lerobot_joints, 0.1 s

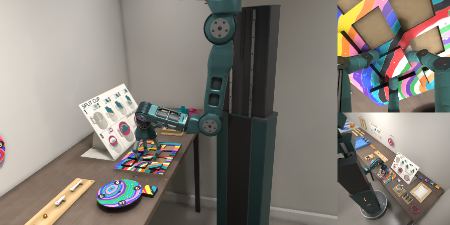R joints 60 0 105 -35 -86 -120, 188 -316 30, 0 0 -100, 56 83 0, 55, tips 0 -37 152, 30 17 152, -31 18 152. Torso joints 772. Base. Camera 888 521 602, -68 -66 -33, -68 73 -6
{"j1.pos": 60.3, "j2.pos": 0.0, "j3.pos": 105.4, "j4.pos": -35.2, "j5.pos": -86.0, "j6.pos": -119.7, "grip.pos": 37, "thumb_x.pos": 0.0, "thumb_y.pos": -37.0, "thumb_z.pos": 151.8, "index_x.pos": 29.6, "index_y.pos": 17.1, "index_z.pos": 151.7, "middle_x.pos": -30.9, "middle_y.pos": 17.9, "middle_z.pos": 151.9, "t1.pos": 771.8, "forward.pos": 0.0, "left.pos": 0.0, "turn_left.pos": 0.0}

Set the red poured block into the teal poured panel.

{"j1.pos": 60.3, "j2.pos": 0.0, "j3.pos": 106.3, "j4.pos": -35.1, "j5.pos": -86.7, "j6.pos": -120.3, "grip.pos": 38, "thumb_x.pos": 0.0, "thumb_y.pos": -37.2, "thumb_z.pos": 151.7, "index_x.pos": 29.8, "index_y.pos": 16.8, "index_z.pos": 151.6, "middle_x.pos": -30.7, "middle_y.pos": 17.6, "middle_z.pos": 151.7, "t1.pos": 771.8, "forward.pos": 0.3, "left.pos": 0.0, "turn_left.pos": 0.0}
